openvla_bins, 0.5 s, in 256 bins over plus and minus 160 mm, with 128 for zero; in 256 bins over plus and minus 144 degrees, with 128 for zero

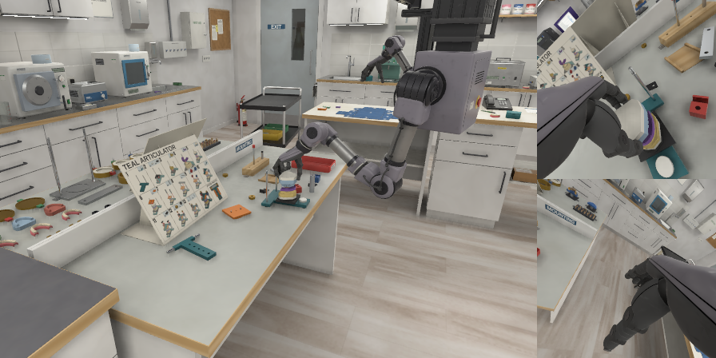R 580 -552 2007, 0 93 37, -77 -23 59, 96, tips 15 -12 123, 26 105 124, 5 106 125, -16 106 122, -40 102 103. L 84 -12 1461, 0 93 37, 94 13 -33, 61, tips 15 -9 124, 24 -85 125, 5 -85 125, -12 -42 56, -28 -39 51. Base. Camera 650, 0 -93 -37

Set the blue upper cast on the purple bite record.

128 128 128 128 128 128 255 128 128 128 128 128 128 128 128 128 128 128 128 128 128 128 127 137 132 127 127 128 124 128 128 128 128 128 128 128 128 128 128 128 128 128 127 127 128 128 128
